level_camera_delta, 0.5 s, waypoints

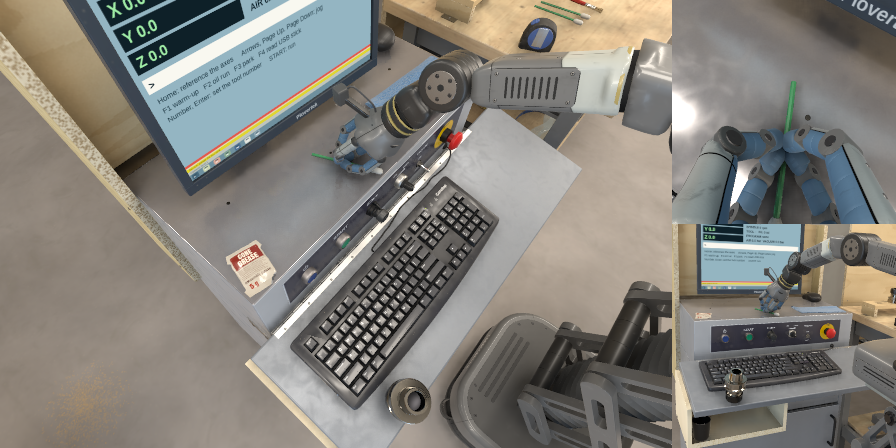R 7 513 428, -59 80 12, 69 43 58, 5, tips 0 -9 121, 7 0 120, 0 9 122, -8 0 121. Camera 1498, -1 86 50, 100 1 0

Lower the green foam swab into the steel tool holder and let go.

R500498500500500500503t500496501i505500502m500502500r497500500
